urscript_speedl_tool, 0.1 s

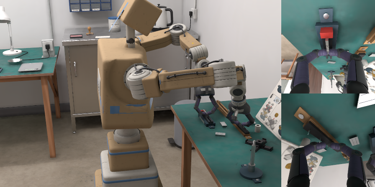R 435 705 1463, 22 91 36, -86 0 52, 10, tips 0 -14 130, 0 13 131. L 299 701 1562, 4 90 -43, 99 2 14, 0, tips 0 9 129, 0 -8 130. Base. Camera 729, -1 35 94, 100 2 0

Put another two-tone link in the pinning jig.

speedl(in_tool([0.000, 0.000, 0.000, 0.00, 0.00, 0.00]), a=5) # right
rq_move(250) # right
set_thumb([0.000, 0.017, 0.000]) # right
set_index([0.000, -0.018, 0.001]) # right
speedl(in_tool([0.000, 0.000, 0.000, 0.00, 0.00, 0.00]), a=5) # left
rq_move(251) # left
set_thumb([0.000, 0.031, 0.006]) # left
set_index([0.000, -0.035, 0.010]) # left
set_base([0.000, 0.000, 0.00])
